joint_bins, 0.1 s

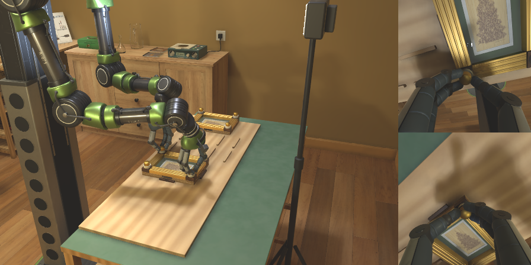R joints -8 9 87 26 -70 133, 551 -119 887, -5 -5 -100, -62 -78 7, 9, tips 0 -15 143, 12 6 144, -12 15 147. L joints -24 -4 101 36 -98 92, 385 27 886, 3 6 -100, -46 -89 -7, 11, tips 0 18 143, 12 -11 146, -12 -9 145. Torso joints 741. Camera 888 -1212 1572, -25 87 -43, 96 27 -1

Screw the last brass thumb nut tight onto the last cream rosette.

128 128 128 127 129 131 0 128 129 128 128 129 129 128 127 128 128 128 128 128 127 126 0 128 126 127 128 130 127 128 130 127 128
